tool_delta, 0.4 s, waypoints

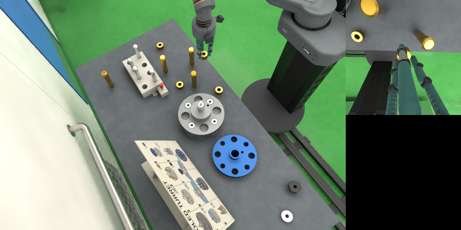R 42 986 784, 0 100 0, -97 0 23, 37. Base. Camera 1122, -10 90 42, 99 11 0

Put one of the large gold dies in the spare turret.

R647490450500500510492
